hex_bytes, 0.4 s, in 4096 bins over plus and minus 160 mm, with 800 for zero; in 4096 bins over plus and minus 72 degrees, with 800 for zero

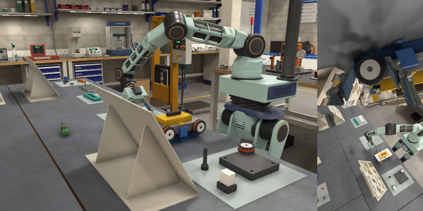R -49 386 1169, 42 64 -65, 84 0 54, 64. Base. Camera 442, 0 26 97, 100 0 0

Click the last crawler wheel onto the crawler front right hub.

7F5801768800800800778800800800
